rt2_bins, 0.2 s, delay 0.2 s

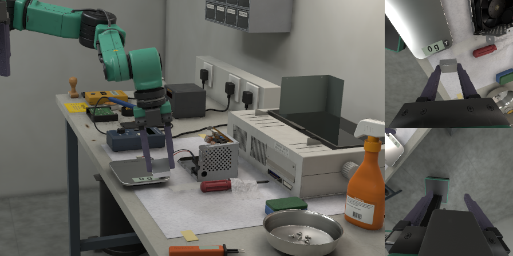R 371 -181 1105, 0 1 -100, 0 -100 -1, 80. L 581 111 871, 17 1 -98, 85 50 15, 39. Camera 1148 -1000 1327, -39 88 -28, 91 41 3

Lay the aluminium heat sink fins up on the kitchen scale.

0 128 128 128 128 128 128 0 114 137 130 152 139 117 162
